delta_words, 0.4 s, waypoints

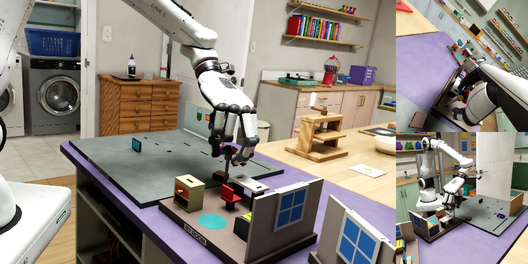R 96 256 773, -2 99 -11, 63 -7 -77, 57, tips 21 28 177, 33 106 178, 9 105 178, -14 58 88, -31 55 82. Base. Camera 378, 2 26 96, 100 -10 0

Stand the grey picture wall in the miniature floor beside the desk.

R up 10 open 1t500499500i500500500m500500500r500500504l501500503 B500500500
